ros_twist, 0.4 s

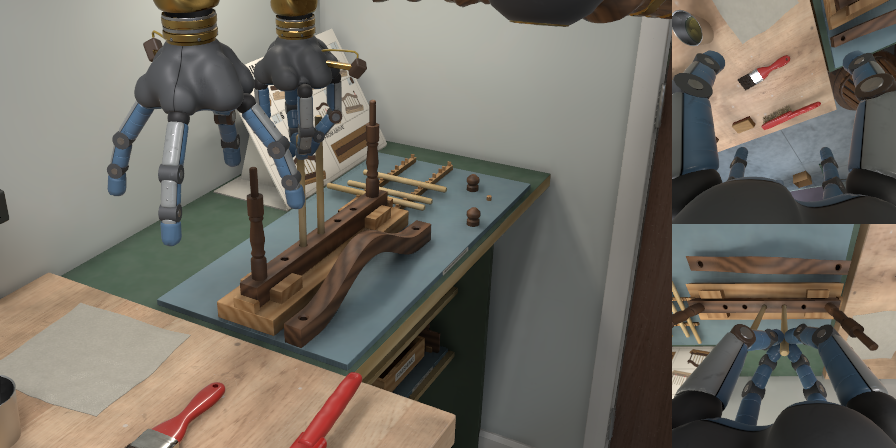R 723 3 259, 0 0 -100, 91 41 0, 8, tips 0 -14 177, 15 0 177, 0 14 177, -13 0 177. L 746 382 350, 0 0 -100, 0 -100 0, 195, tips 0 110 179, 110 0 179, 0 -110 179, -110 0 179. Base. Camera 399 1294 777, 18 -88 -44, -98 -20 -1

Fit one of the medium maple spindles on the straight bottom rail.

right_twist: {linear: {x: 0.000, y: 0.000, z: 0.000}, angular: {x: 0.00, y: 0.00, z: 0.00}}
right_gripper: {position: 0.018}
right_thumb: {thumb_x: 0.000, thumb_y: -0.016, thumb_z: 0.001}
right_index: {index_x: 0.016, index_y: 0.000, index_z: 0.001}
right_middle: {middle_x: 0.000, middle_y: 0.016, middle_z: 0.002}
right_ring: {ring_x: -0.018, ring_y: 0.000, ring_z: 0.001}
left_twist: {linear: {x: 0.000, y: 0.000, z: 0.000}, angular: {x: 0.00, y: 0.00, z: 0.00}}
left_gripper: {position: 0.195}
left_thumb: {thumb_x: 0.000, thumb_y: 0.000, thumb_z: 0.000}
left_index: {index_x: 0.000, index_y: 0.000, index_z: 0.000}
left_middle: {middle_x: 0.000, middle_y: 0.000, middle_z: 0.000}
left_ring: {ring_x: 0.000, ring_y: 0.000, ring_z: 0.000}
cmd_vel: {linear: {x: 0.000, y: 0.000}, angular: {z: 0.000}}
